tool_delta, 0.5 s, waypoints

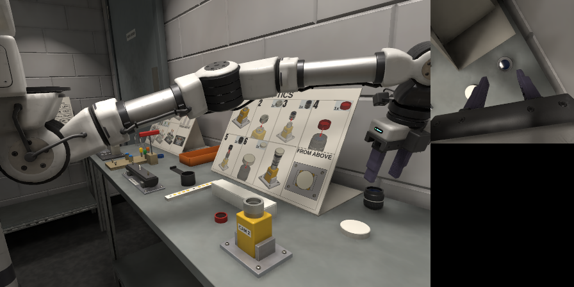R 339 197 511, -8 95 29, 96 0 26, 54. Base. Camera 289, -1 22 98, 100 6 0

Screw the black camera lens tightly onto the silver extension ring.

R501508566499500501500 B500500500
